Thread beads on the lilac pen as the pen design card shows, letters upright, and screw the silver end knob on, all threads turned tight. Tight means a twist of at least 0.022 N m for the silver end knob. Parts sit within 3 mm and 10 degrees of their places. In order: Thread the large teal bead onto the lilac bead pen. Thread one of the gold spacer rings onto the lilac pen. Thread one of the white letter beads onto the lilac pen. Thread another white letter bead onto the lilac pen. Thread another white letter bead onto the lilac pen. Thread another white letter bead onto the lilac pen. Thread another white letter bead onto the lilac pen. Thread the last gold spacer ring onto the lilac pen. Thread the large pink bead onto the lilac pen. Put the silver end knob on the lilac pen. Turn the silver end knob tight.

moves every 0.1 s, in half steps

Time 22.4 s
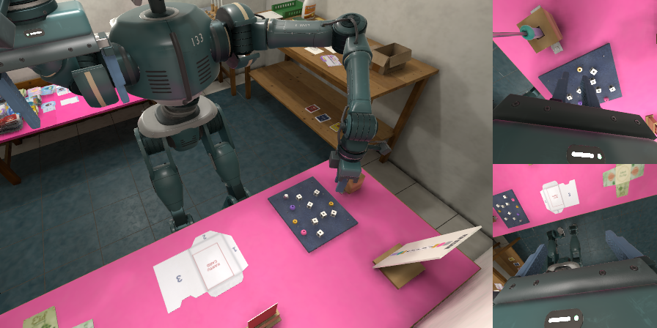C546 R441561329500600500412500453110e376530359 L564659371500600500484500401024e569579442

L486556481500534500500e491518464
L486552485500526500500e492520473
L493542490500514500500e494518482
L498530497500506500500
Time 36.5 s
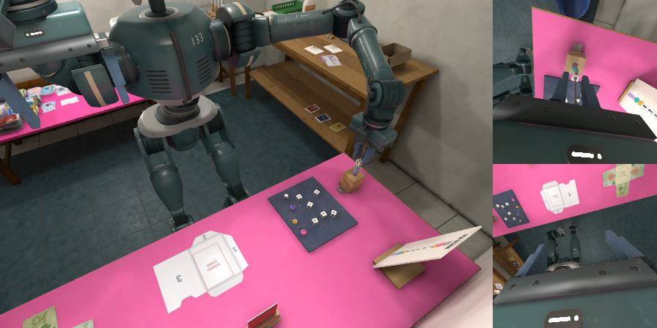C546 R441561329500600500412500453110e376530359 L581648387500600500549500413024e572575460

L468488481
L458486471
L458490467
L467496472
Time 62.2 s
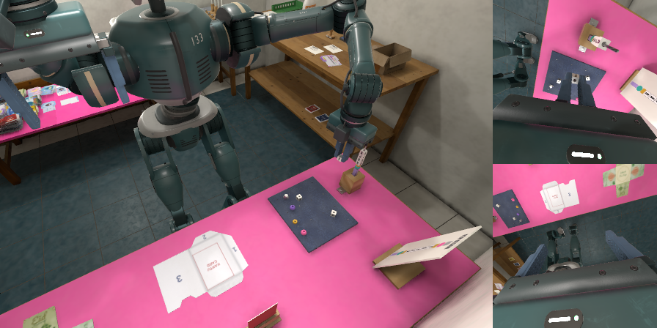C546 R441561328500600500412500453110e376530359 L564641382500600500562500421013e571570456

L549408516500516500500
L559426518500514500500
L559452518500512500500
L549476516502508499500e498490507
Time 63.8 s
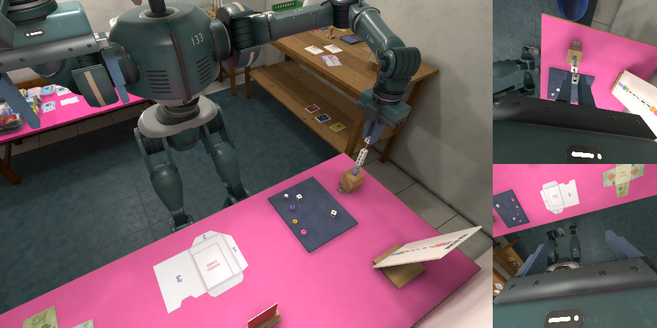C546 R441561329500600500412500453110e376530359 L581630387500600500550500413013e571570461

L500542503
L501538502
L500524500
hold
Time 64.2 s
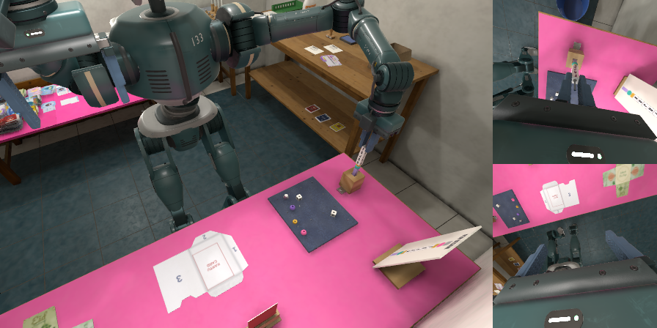C546 R441561329500600500412500453110e376530359 L581637387500600500550500413013e571573461

hold
hold
L500502500500502500511
hold
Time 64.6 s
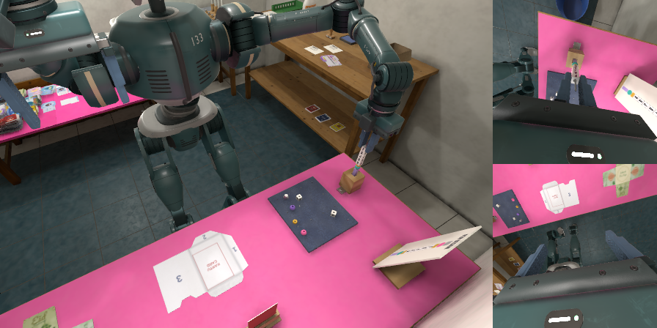C546 R441561329500600500412500453110e376530359 L581637387500600500549500413020e571573461

hold
hold
L496498498
L482498489
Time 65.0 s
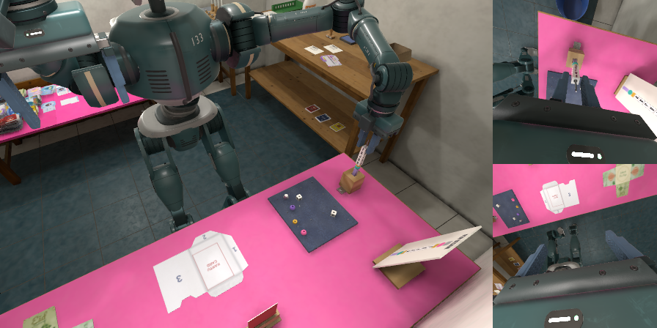C546 R441561329500600500412500453110e376530359 L581637387500600500549500413024e571573461

L463500478500502500500
L449508468500510500500
L445518464500522500500e495492464
L449526466500530500500
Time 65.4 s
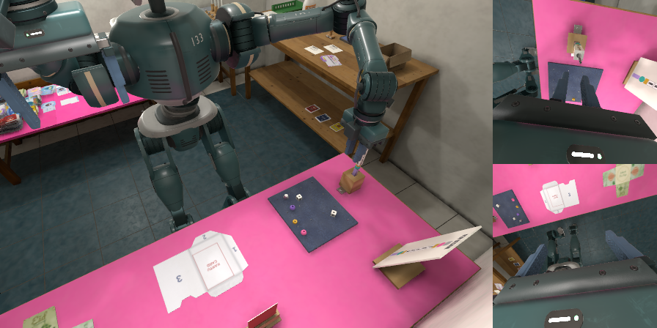C546 R441561329500600500412500453110e376530359 L570640380500600500539500408024e571571455

L453530468500534500500
L456532468500536500500
L458532467500536500500
L459532468500536500500
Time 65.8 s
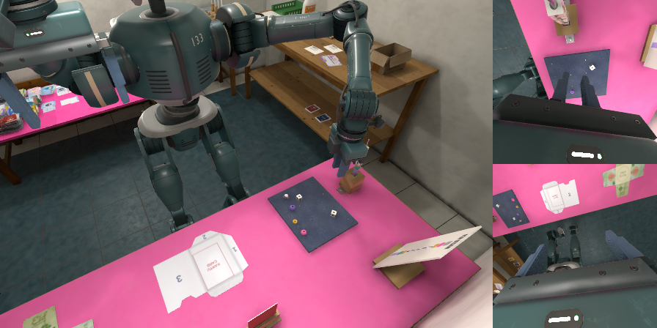C546 R441561329500600500412500453110e376530359 L561646374500600500516500401024e570573447

L459532468500536500500
L459530468500536500500
L457530470500536500500
L457532470498536501500e487508460
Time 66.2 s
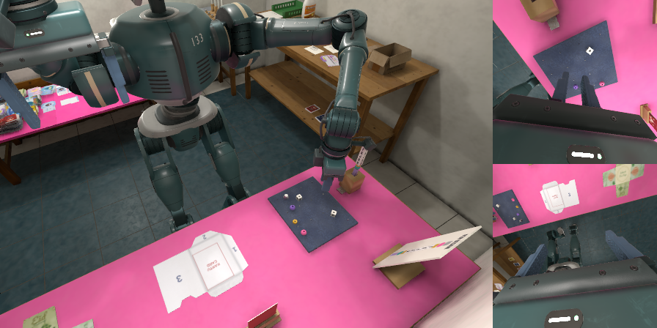C546 R441561329500600500412500453110e376530359 L551654367500600500485500401024e567575437

L459532468498536501500
L459532468500536500500
L456532468500536500500
L456532468500536500500
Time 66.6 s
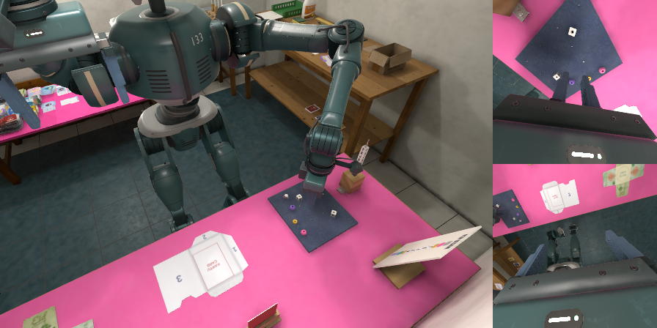C546 R441561328500600500412500453110e376530359 L542661360500600500459500409024e564578428

L457532470500536500500
L459534468500536500500
L461536472500534500500
L474534479500522500500
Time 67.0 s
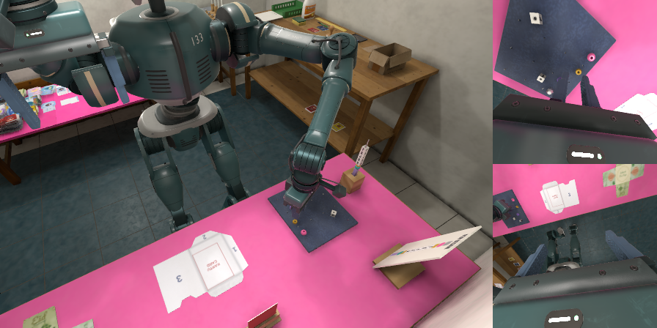C546 R441561328500600500412500453110e376530359 L533668354500600500437500422024e559583419

L487532490500512500500
L495520496
hold
hold
hold
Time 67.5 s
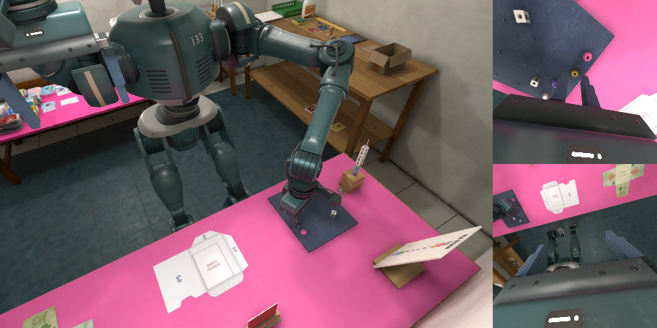C546 R441561329500600500412500453110e376530359 L532672353500600500435500424024e557586416

L501510502500510500500
L501520502500518500500
L500526500500512500500
L500524500
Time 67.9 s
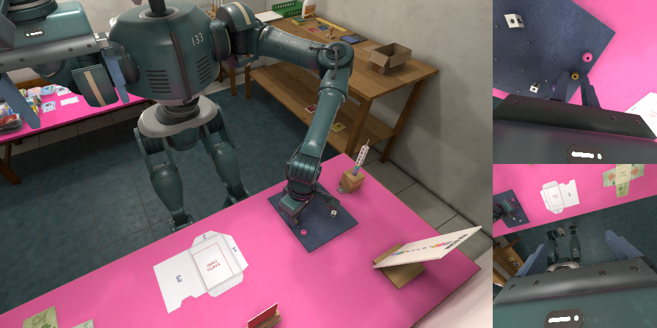C546 R441561329500600500412500453110e376530359 L532675353500600500429500430024e557588416

L500516500
hold
hold
hold
L500500500500500500486
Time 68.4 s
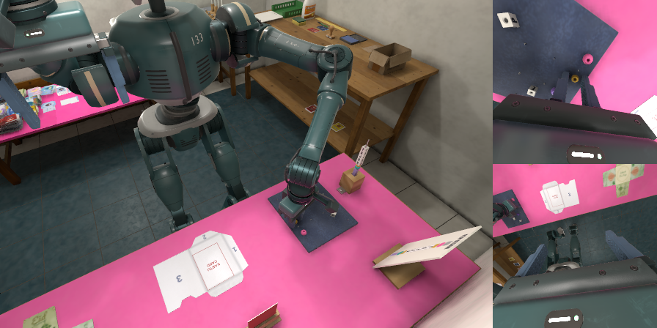C546 R441561329500600500412500453110e376530359 L532677353500600500429500430024e556589416

hold
hold
hold
L501488502
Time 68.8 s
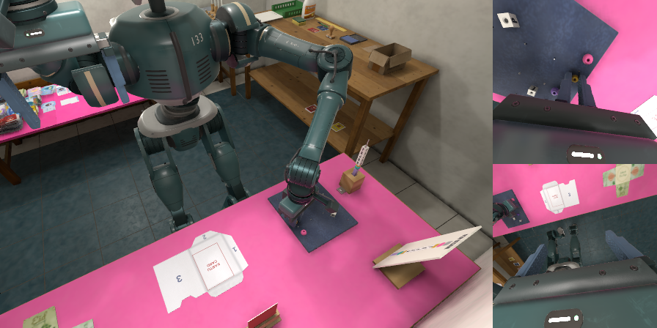C546 R441561329500600500412500453110e376530359 L532677353500600500429500430013e556589416

L501466502500500500496e508476507
L510448507498492501500e512466516
L525442516500480500500e519462528
L536442525500470500500
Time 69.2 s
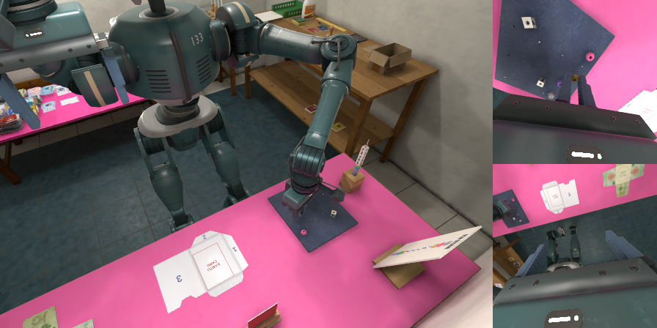C546 R441561328500600500412500453110e376530359 L535668355500600500434500425013e559583419

L540444530500466500500
L544448532500464500500
L545448534501462502500
L544448532501462502500
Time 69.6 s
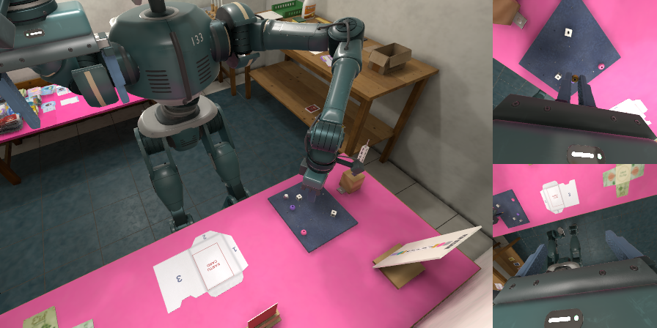C546 R441561329500600500412500453110e376530359 L544656361500600500456499410013e564577430

L544446532500462500500
L547446532500462500500
L544448532500462500500
L544448532502462499500
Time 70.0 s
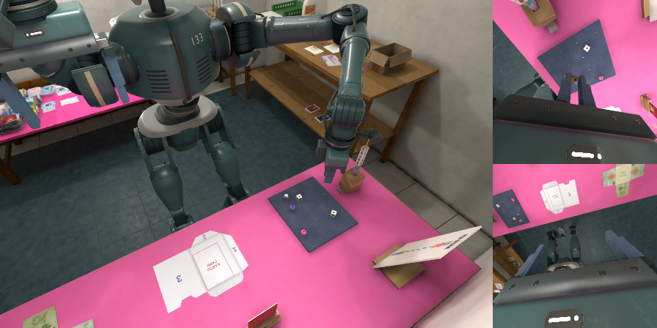C546 R441561329500600500412500453110e376530359 L554644368500600499484499401013e568572441

L545448534502462499500e506476541
L547448532500464500500
L546448531500464500500
L547448532500462500500
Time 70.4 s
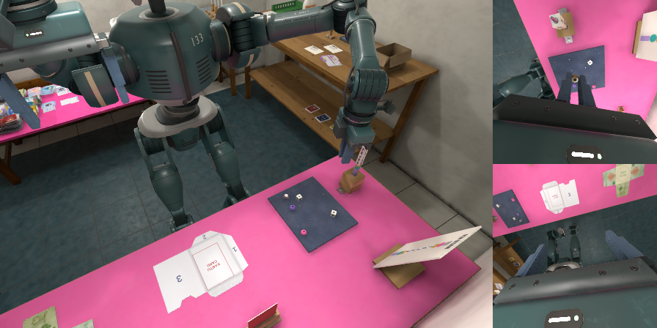C546 R441561329500600500412500453110e376530359 L564633375500600499512499401013e569568450

L548450534500462500500
L550456537500462500500
L554464539501464502500
L552476536503470500500
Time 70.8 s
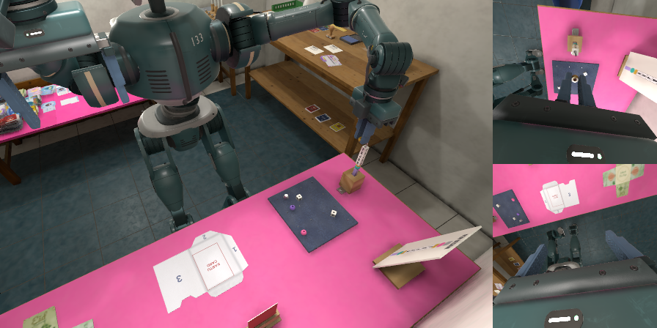C546 R441561329500600500412500453110e376530359 L575623383500600499539500408013e570567458

L542488529502478499500
L526498518499488498500
L510500507500496500500
hold
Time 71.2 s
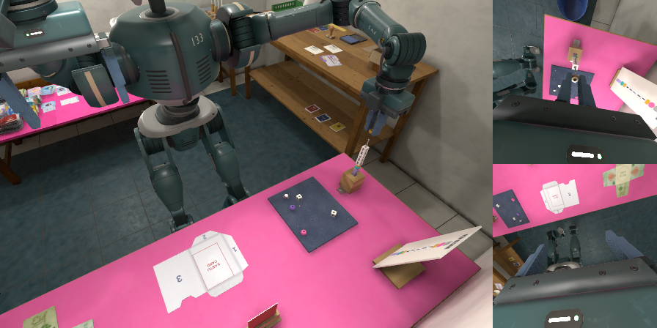C546 R441561329500600500412500453110e376530359 L581622387500600500549500413013e570568462

hold
hold
L500512500
L500524497e500500500
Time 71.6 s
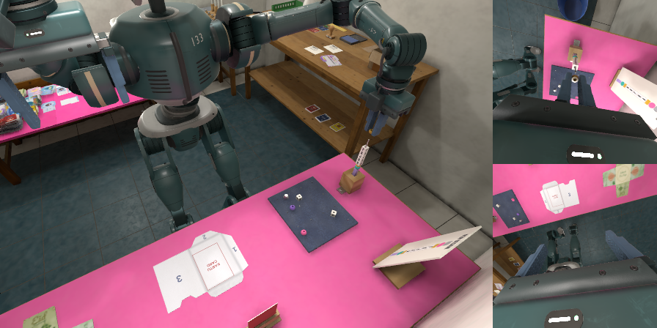C546 R441561329500600500412500453110e376530359 L581622387500600500549500413013e571568462

L500526497
L500520497
L500518500
L500518500
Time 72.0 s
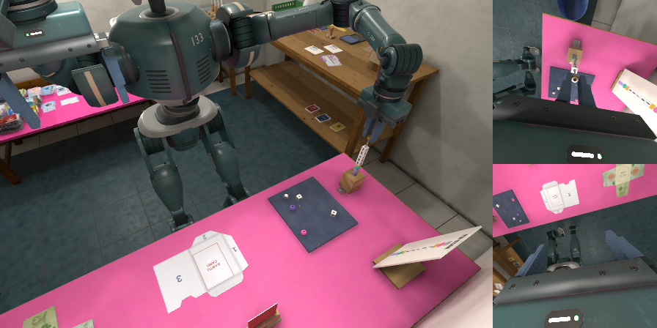C546 R441561329500600500412500453110e376530359 L581627387500600500549500413013e571569461

L501520502
L500524503
L500528503
L498530501
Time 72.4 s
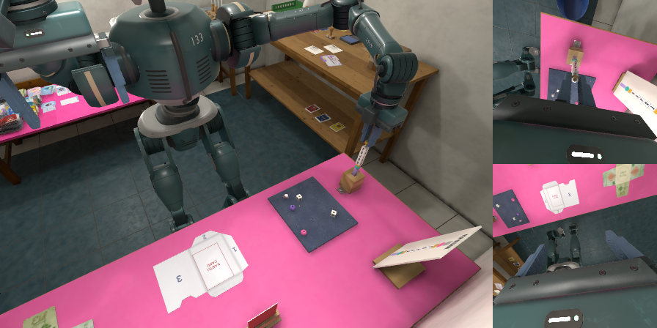C546 R441561329500600500412500453110e376530359 L581632387500600500549500413013e571571461

L500518500
L500506500
hold
hold
